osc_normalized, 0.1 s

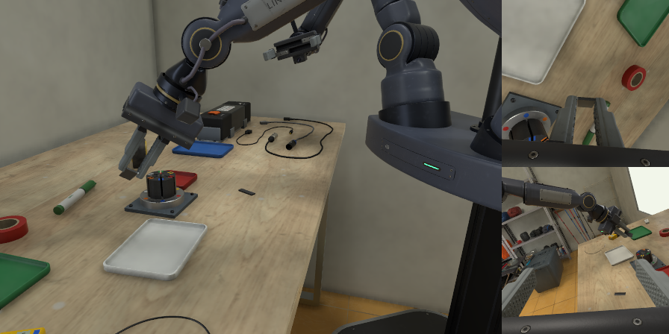R 325 -310 281, 57 82 -7, 77 -56 -30, 110. L 716 11 118, 52 -16 -84, 85 1 52, 19. Camera 712 614 319, -28 -90 -33, -95 30 1

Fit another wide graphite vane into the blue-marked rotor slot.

[0.000, 0.000, 0.000, 0.000, 0.000, 0.000, -1.00, -0.014, -0.023, 0.011, 0.067, -0.024, -0.092, 0.75]
